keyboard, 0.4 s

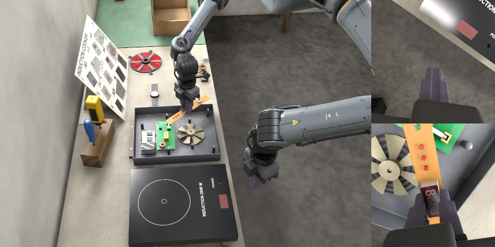R 2 1030 1050, -1 100 0, -68 -1 74, 19. L 200 886 593, 0 100 0, -47 0 88, 0. Base. Camera 1900, 0 73 68, 100 0 0

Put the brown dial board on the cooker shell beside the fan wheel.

R> d50 s41 q27 x19
